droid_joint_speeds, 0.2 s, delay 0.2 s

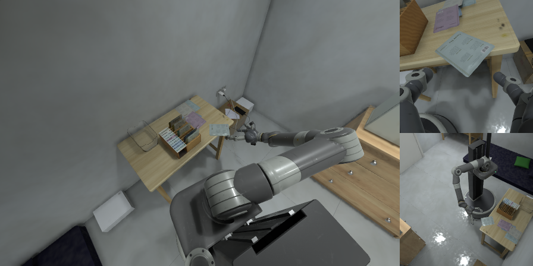R joints 101 76 34 97 23 46 -44, 425 -391 51, 77 36 -52, 23 -93 -29, 108, tips 0 -71 176, 30 125 157, 0 60 178, -30 121 160. Torso joints 773. Base. Head -28 55. Camera 3 122 931, 51 -27 -82, -47 -88 0

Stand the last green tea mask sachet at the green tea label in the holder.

[0.03, 0.23, -0.08, -0.21, 0.10, 0.40, 0.26, 0.49, 0.000, 0.026, -0.001, 0.000, 0.000, 0.000, 0.000, -0.036, -0.001, 0.000, 0.000, 0.000, 0.000, 0.000, 0.000, 0.00, 0.00, 0.00]
